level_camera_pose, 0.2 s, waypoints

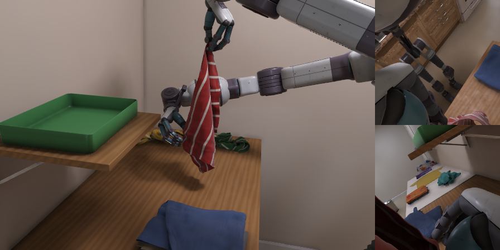R 2 470 1174, 61 50 -62, -71 0 -70, 33, tips 21 31 153, 30 85 155, 6 85 154. L 94 120 1195, -19 97 14, -76 -24 61, 0, tips 19 -47 153, 30 -61 154, 6 -61 154. Base. Camera 669, 1 33 94, 100 -4 0
R501617543561550438429500430033t500500500i500500500m500500500 L523530549481597514424476561000t500500500i500500500m500500500 B500500500

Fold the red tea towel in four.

R501617543561550438429500430025t500504500i500494500m500495500 Lt504483495i499510496m500505497
